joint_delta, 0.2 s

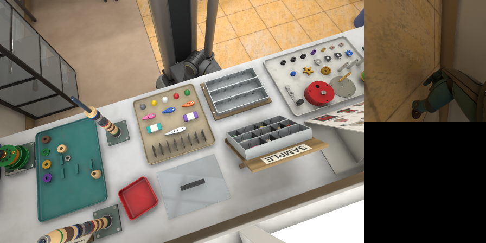R joints -25 93 -7 74 86 -37 -77, 481 7 58, -13 -62 -77, 99 -4 -14, 27, tips 13 12 105, 12 67 106, 6 37 63. Torso joints 45. Base. Camera 638 -322 1419, -34 11 -93, 46 89 -6

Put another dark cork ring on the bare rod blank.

R566536490490438400563500t500500500i500500500m500500500 B500500500
